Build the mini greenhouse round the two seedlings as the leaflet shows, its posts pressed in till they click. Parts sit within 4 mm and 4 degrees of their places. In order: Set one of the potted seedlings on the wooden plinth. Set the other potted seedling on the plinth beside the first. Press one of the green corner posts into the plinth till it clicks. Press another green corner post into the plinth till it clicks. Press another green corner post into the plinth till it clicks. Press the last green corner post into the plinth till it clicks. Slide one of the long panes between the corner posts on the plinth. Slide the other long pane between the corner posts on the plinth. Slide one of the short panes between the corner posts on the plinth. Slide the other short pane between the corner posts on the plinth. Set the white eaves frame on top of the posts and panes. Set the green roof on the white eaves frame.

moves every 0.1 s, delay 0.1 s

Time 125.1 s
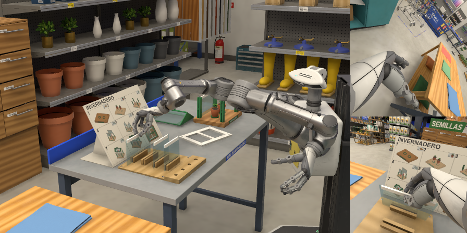C519 R460685732468588466414488550007t517540633i525564635m507564634r489543571e560651800 L591677612407536504487457589104t509510633i525388635m506387635r489387631e567622670

Rt499495502i501502501m500503501r500500501
Rt499501500i500499500m500499500r500500502
Rt502525488i498487495m499487494r500501500
Rt507546470i496475488m498475486r500500497
R501499501t508548464i496473485m498475484r500500497
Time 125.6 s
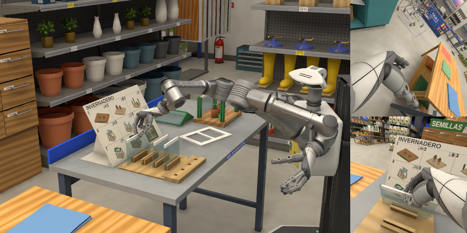C519 R460685732468588466414488550000t518545632i524561634m507560633r489544569e560652799 L591677612407536503487457589104t509510633i525388635m506387635r489387631e567622670

Rt507546466i496472486r500500497
R501496501t507546466i496472485m498475484r500500497
R502493501t507545466r500500497
R502487501t507546466r500501497
R503481503t507546466r500501497
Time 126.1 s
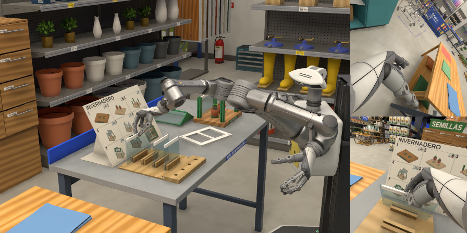C519 R460683732467588466414488550000t518546631i525561634m506560633r489544564e560650799 L591677612407536503487457589104t509510633i525388635m506387635r489387631e567622670

R508474507t507546467r500501497
R513470514t507546466
R520470523500499500500t507546467r500501498
R526473530t507546467
R531478535500499500500t507546467r500501499
